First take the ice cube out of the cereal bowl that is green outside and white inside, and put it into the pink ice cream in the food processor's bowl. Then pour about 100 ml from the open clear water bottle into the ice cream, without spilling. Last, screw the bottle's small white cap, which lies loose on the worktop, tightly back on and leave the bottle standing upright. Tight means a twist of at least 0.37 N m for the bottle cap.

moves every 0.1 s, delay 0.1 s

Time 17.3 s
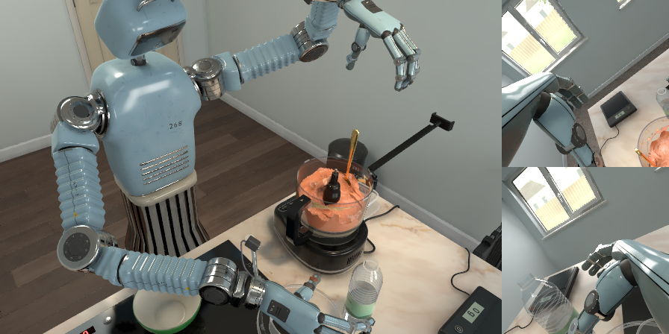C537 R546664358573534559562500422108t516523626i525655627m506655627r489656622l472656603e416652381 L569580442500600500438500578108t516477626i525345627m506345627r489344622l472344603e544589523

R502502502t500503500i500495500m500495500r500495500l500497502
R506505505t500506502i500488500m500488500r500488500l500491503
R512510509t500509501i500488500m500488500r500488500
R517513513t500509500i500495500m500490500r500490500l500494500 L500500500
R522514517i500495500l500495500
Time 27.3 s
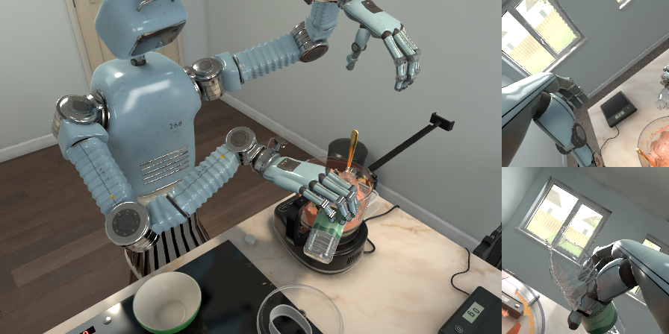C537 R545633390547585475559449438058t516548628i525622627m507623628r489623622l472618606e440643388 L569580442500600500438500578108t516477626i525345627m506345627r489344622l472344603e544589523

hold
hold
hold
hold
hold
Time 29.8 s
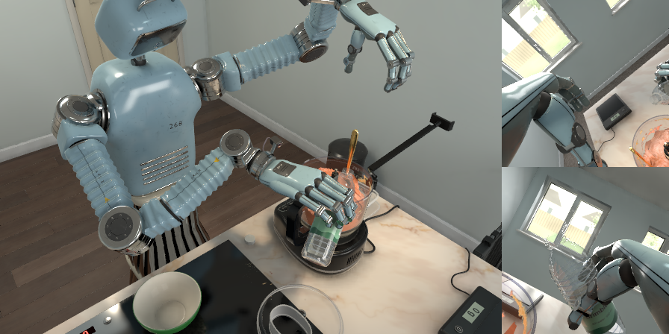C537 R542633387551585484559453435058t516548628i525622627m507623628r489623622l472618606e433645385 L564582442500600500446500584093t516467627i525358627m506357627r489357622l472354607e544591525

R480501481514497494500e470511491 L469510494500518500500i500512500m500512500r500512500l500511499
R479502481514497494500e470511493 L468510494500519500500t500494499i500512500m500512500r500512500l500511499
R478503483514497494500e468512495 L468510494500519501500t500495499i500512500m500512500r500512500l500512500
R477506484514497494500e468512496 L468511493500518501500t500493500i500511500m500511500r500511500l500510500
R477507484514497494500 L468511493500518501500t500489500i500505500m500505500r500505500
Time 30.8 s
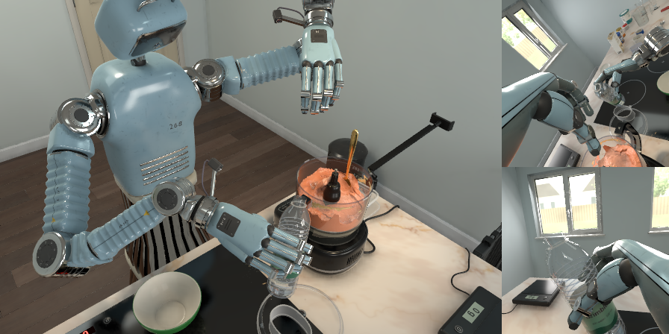C537 R518639372567565536561479424058t516548628i525622627m507623628r489623622l472618606e397658382 L529595434501600500513500599045t516444628i525383627m506382627r489381622l472379606e547602522

R474516491514497494500 L465528494500518501500t500490500i500504500m500502500
R475515491514496494500 L467536495500516500500t500498500i500496501m500498501
R477514492513497495500e467497505 L471541497500514500500t500499499i500497500
R482511494509498496500e475496503 L476546498500510501500t500502499
R489507497506498498500e485498503 L481549499500506501500
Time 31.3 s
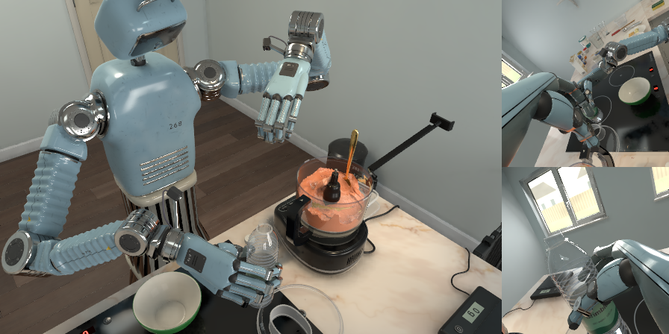C537 R505647367570546555564492424058t516548628i525622627m507623628r489623622l472618606e379660385 L512614431501600500542500591040t516439627i525383627m506382628r489381622l472379606e548616519

R495503499503499499500e494499501 L486551500500503500500
L489551501
L489551502500501501500
L490551502
R500499500 L492552502
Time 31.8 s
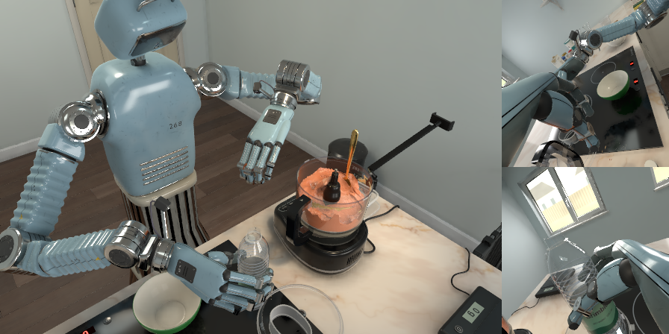C537 R503648367570542558565494425058t516548628i525622627m507623628r489623622l472618606e377659386 L504642431500600500546500589040t516439627i525382627m506382628r489381622l472379606e543633526

L494552501
L496552501
L498551501
L499546501
L499539500
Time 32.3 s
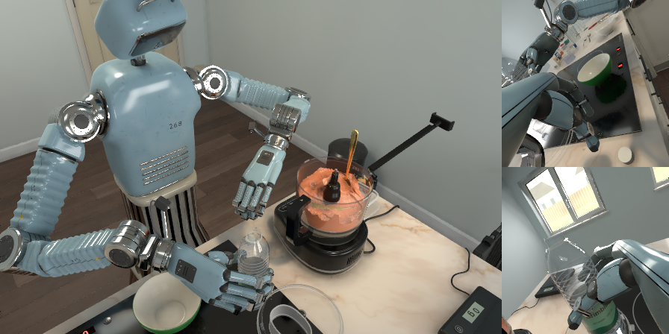C537 R503648367570542557565494425058t516548628i525622627m507623628r489623622l472618606e377659386 L502671431499600500546500589040t516439627i525382627m506382628r489381622l472379606e535647534

L499528500
L500518500
L500508501
hold
L500500500
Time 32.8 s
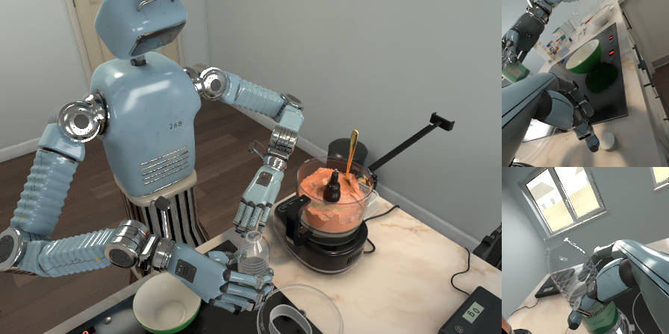C537 R503648367570542557565494425058t516548628i525622627m507623628r489623622l472618606e377659386 L502683431500600500546500589040t516439627i525382627m506382628r489381622l472379606e532651535

L500500500
L500500500
L499504501
L499509502
L499516502
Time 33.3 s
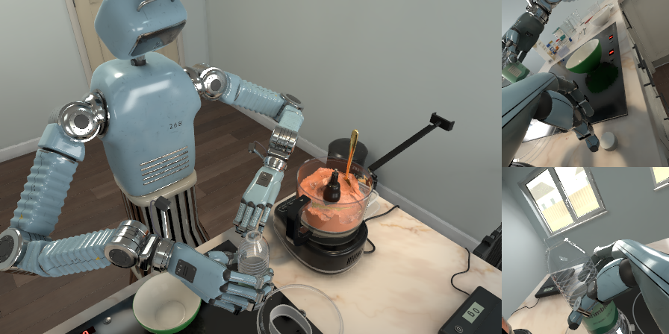C537 R503648367570542557565494425058t516548628i525622627m507623628r489623622l472618606e377659386 L501684431500600500546500589040t516439627i525382627m506382628r489381622l472379606e532652536

L499522502
L499521502
L499517501
L500513500
L500509500
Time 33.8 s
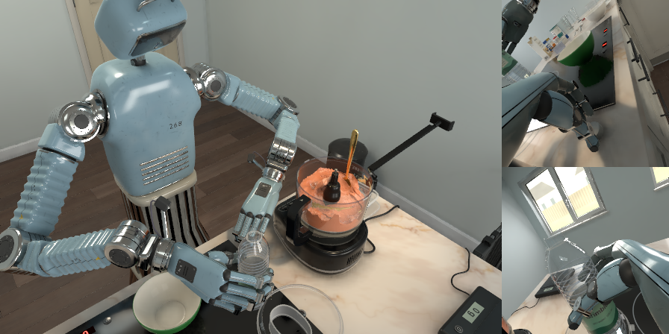C537 R503648367570542557565494425058t516548628i525622627m507623628r489623622l472618606e377659386 L501694432500600500546500589040t516439627i525382627m506382628r489381622l472379606e528656537

L500504501
L500501501
hold
hold
Lt500495499i500505500m500505499r500505500l500505500
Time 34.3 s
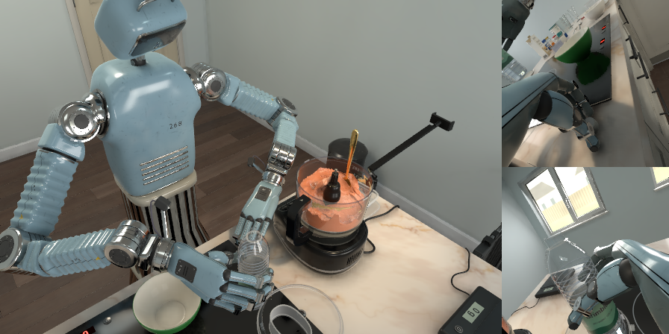C537 R503648367570542557565494425058t516548628i525622627m507623628r489623622l472618606e377659386 L501696432500600500546500589040t516439627i525382627m506382628r489381622l472379606e528657538

hold
Lt500495499i500505500m500505500r500505500l500505500
Lt500496502i500505500m500505500r500505500l500505500
Lt500495500i500505500m500505500r500505500l500505500
Li500505500m500505500r500505500l500505500
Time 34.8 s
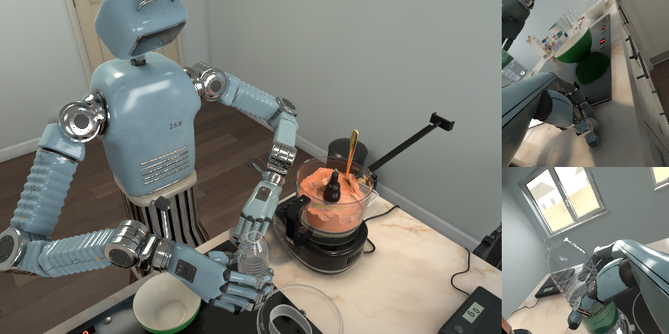C537 R503648367570542557565494425058t516548628i525622627m507623628r489623622l472618606e377659386 L501696432500600500546500589026t516431628i525389627m506389627r489389622l472386606e528657538

Lt500498499i500501500m501500500r500505500l500504500
Lt500494500i500501500
Lt500491499i499503499m500501499
L499500500i499505499m499503499
L499496500t501494499i499505499m499504499
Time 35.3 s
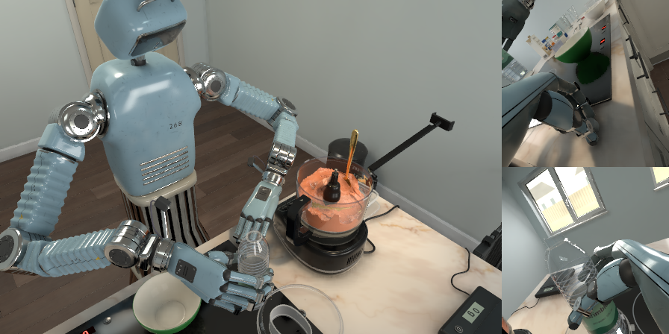C537 R503648367570542557565494425058t516548628i525622627m507623628r489623622l472618606e377659386 L501696432500600500546500589023t516429627i525390627m507388627r489394622l472391606e528657538

R499499500501500499500 L500490500t501496499i500504499
L500480500
R499499501501500499500 L500469500
R499499501501500499500 L501459499
R499499501 L501452498t500494499
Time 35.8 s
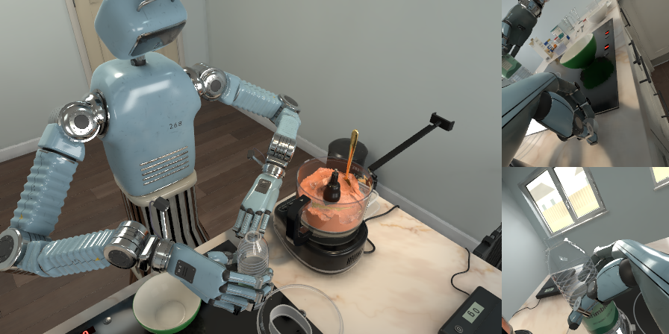C537 R503648367571541558565494424058t516548628i525622627m507623628r489623622l472618606e377660386 L501685432500600500546500589023t516429628i525391627m506389627r489394622l472391606e532651536

L502448496t501493499i499504500e517479485
L503447495501499500500e517478482
L503448494501497500500t501492498
L502449491500495500500i499505499m500504500l500501500
L501450487500491500500
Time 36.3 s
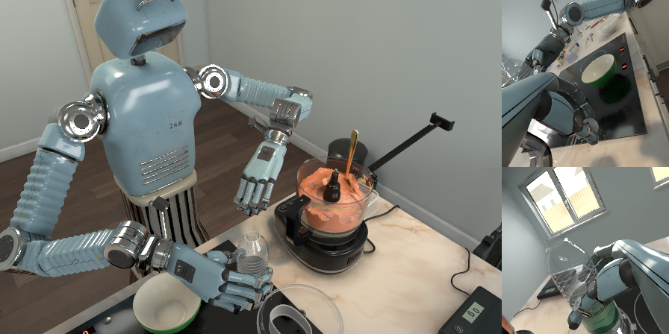C537 R503648367571540558565495424058t516548628i525622627m507623628r489623622l472618606e377660386 L503656429500600500543500590022t516428628i525390627m506389627r489394622l472391606e542637526

L500451483500486500500
L499456481499483500500
L498463480499483501500
L498468480499482501500
L499471480499482500500
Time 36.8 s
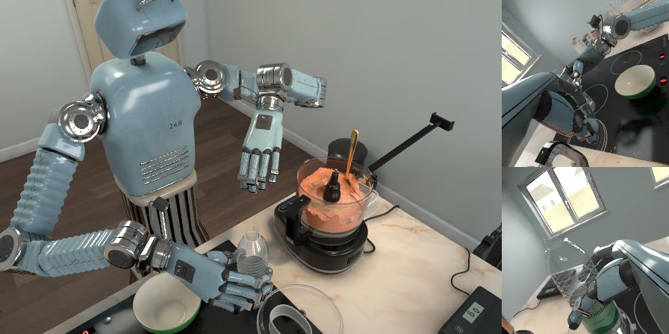C537 R503648367571540558565494424058t516548628i525622627m507623628r489623622l472618606e377660386 L503633419500600500516500599022t516428628i525390627m506389628r489394622l472392606e548621508

L498472481500482500500
L498473481500482500500
L498475481499482500500
L498477481499482500500
L499480481500482499500
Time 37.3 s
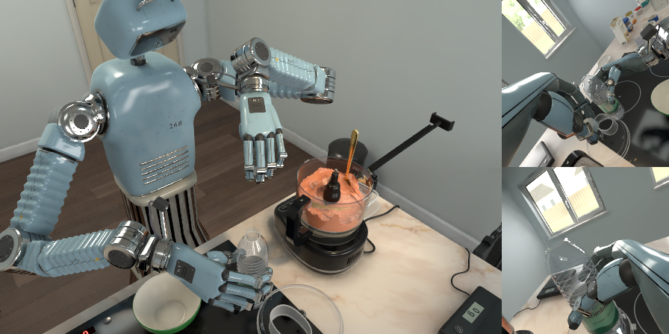C537 R503648367571540558565495424058t516548628i525622627m507623628r489623622l472618606e377660386 L502618408499600500480500598022t516428628i525390627m506389628r489394622l472392606e547606486

Re500501500 L499483482500482499500e487470468
L498486482499482500500e486464477
L499489482499481500500e485461482
L500492483500482499500e482464481
L499496483500482500500e481468482
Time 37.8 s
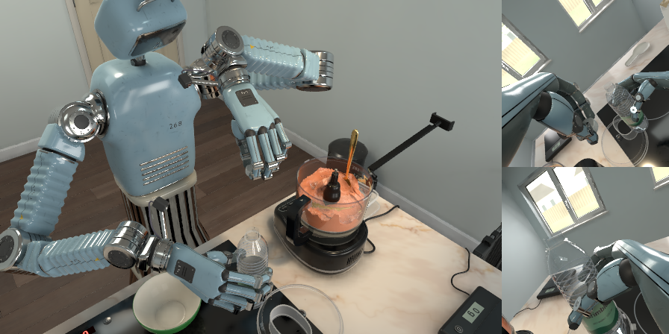C537 R503648367571540558565494424058t516548628i525622627m507623628r489623622l472618606e377660386 L502610398500600500447500585022t516428628i525390627m506389628r489394622l472392606e539587472

L499498483499482500500e479469483
L500499483499482500500e477471483
L500500483500482500500e474473482
L500500483500482499500e472475482
L499500483500482499500e470477482
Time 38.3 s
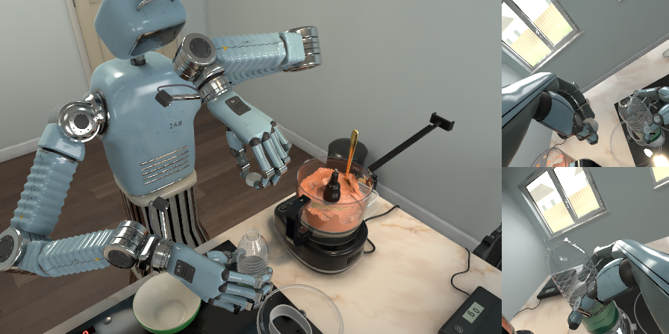C537 R503648367571540558565495424058t516548628i525622627m507623628r489623622l472618606e377660386 L502609388499600501420499561022t516428628i525390627m506389628r489394622l472392606e525571462

L499500483499482500500e468478482
L500500483499482500500e467481483
L500499484500483500500e465485482
L499499483500483500500e462488481
L499500483499482499500e459492480
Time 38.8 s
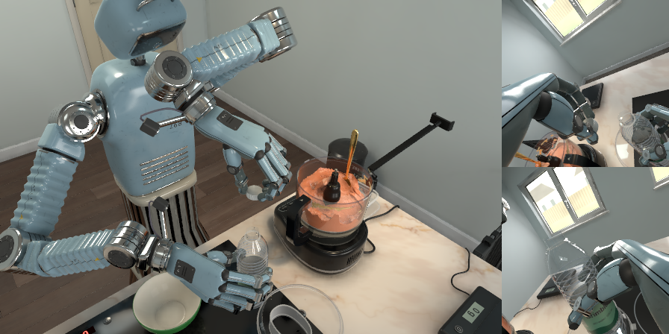C537 R503648367571540558565495424058t516548628i525622627m507623628r489623622l472618606e377660386 L502609378499600501404499529022t516428628i525390627m506389628r489394622l472392606e506561451

L500500483499482499500e458498479
L500500483500482500500e457504478
L500502484500483500500e460512477
L500508486499486499500
L500513491499490499500
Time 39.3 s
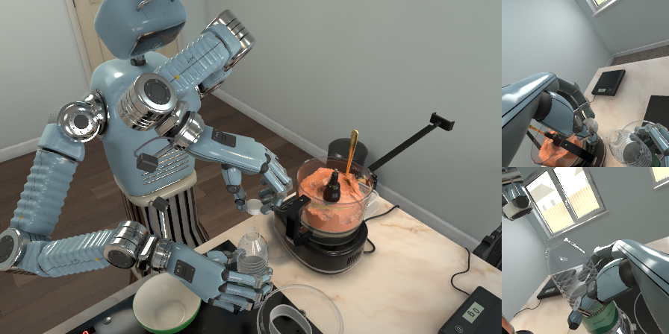C537 R502647367571540558565494424058t516548628i525622627m507623628r489623622l472618606e377660386 L502610369499600501400499495022t516428628i525390627m506389628r489394622l472392606e484566438

L501515496
L501511499
L500505501t500494499i500504500m500504499
Lt500495499
Li500503500
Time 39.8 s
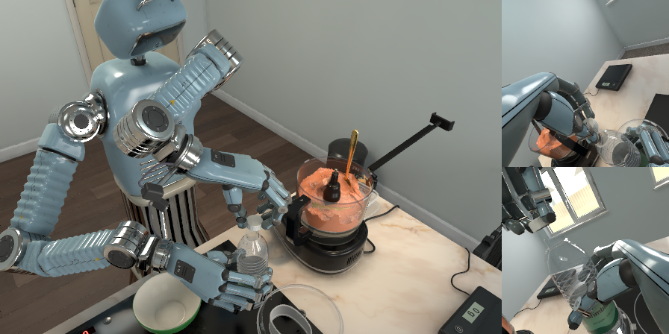C537 R503648367571540558565495424058t516548628i525622627m507623628r489623622l472618606e377660386 L503616367500600500401500489023t516429628i525391627m506389627r489394622l472392606e483570436

hold
hold
L500499501500499500500
hold
hold
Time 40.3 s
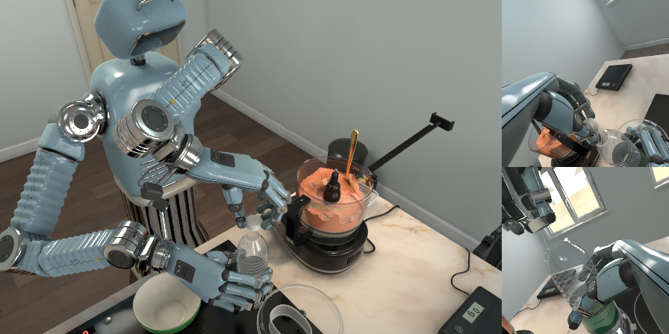C537 R502648367571540558565495424058t516548628i525622627m507623628r489623622l472618606e377660386 L502616367500600500401500488023t516429628i525391628m506389627r489394622l472392606e483570436

R501499501
hold
hold
L500501500
L499504500
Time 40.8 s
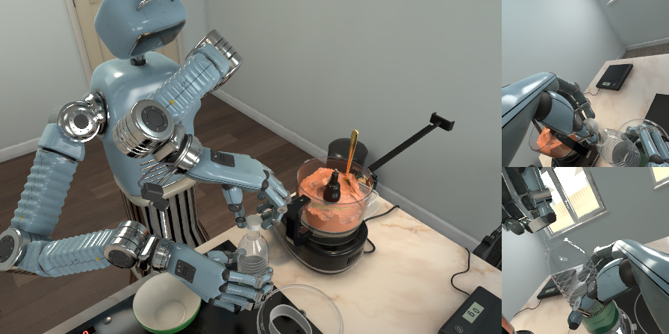C537 R503647367571540558565495424058t516548628i525622627m507623628r489623622l472618606e377660386 L502616367500600500401500488023t516429628i525391628m506389627r489394622l472392606e483570435

L498507500
L498508499
L499507500
L500507500
L501506501
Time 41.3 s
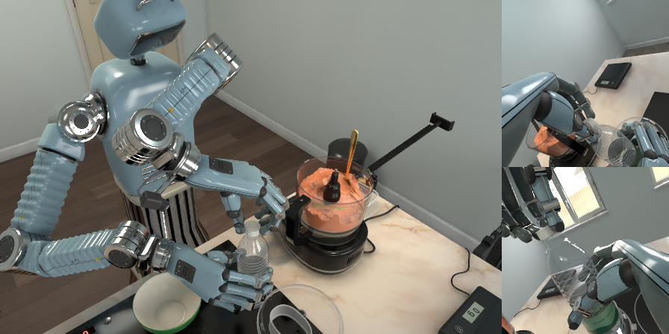C537 R503647367571540558565495424058t516548628i525622627m507623628r489623622l472618606e377660386 L502620366500600500401500488023t516429628i525391628m506389627r489394622l472392606e483572435

L500504501500502500500
L500502500500511500500
Rt502511501m499492499 L500500501500521500500t501494498i499504499e524478518
R500498501 L500500502500532501500t501493498
L500500502500540501500t500492497i499505499
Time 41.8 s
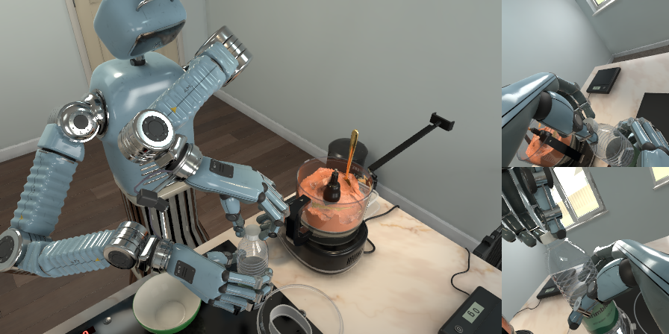C537 R503648367571540558565495424057t517548629i525622627m506623628r489623622l472618606e377660386 L502621366501600500401501512022t516429628i525391627m506389627r489394622l472392606e494564442

L500501503500543501500t500492498
L499501503500544501500e550491541
L500501502500544501500
L500501502500544501500
L501502502500544501500e543517537
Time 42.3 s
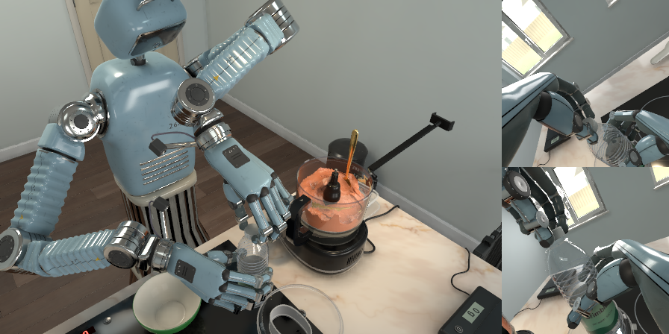C537 R503648367571540558565494424057t517549629i524622627m506623628r488622622l472618606e377660387 L501621367500600500442500581022t516428628i525391627m506389627r489394622l472392606e521562465

Rt500510500i500488499 L501502502500544501500
L501501502500540501500
L502500501500536501500
L502501499500536501500e522542500
L503501499500537500500e520559488
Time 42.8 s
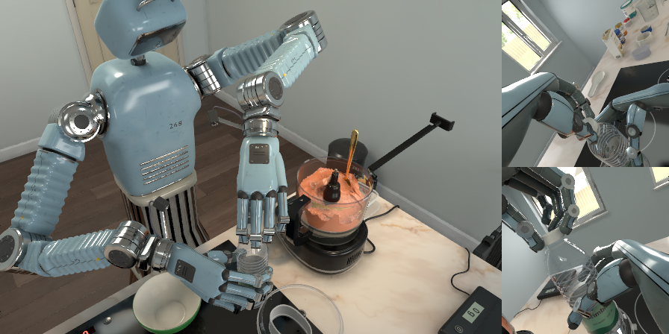C537 R503647367571540558565494424057t516548629i525622628m506622628r489622622l472618606e377660387 L501621368501600501516499599022t516428628i524391627m506389627r489394622l472392606e536577474

L504502500500538501500e510560477
L504502500500541501500
L502502500500541501500
L500501500501535501500
L499501500501525501500
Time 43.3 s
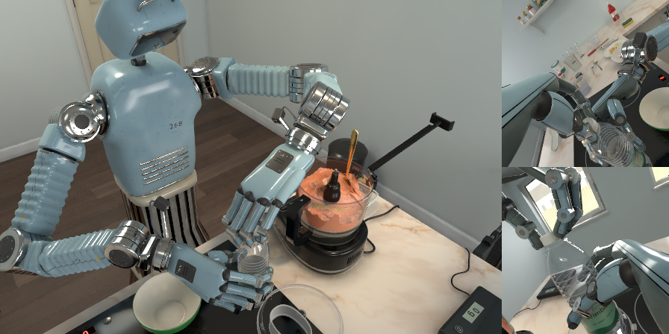C537 R503647367571540558565495424057t517548629i525622628m506622628r489622622l472618606e377660386 L503621368500600499579500562022t516428628i525391627m506389627r489394622l472392606e532597457

L499501500500512500500
L500501501
L501501502501500500500t500494499i500504500
Lt500495499i500503500
hold
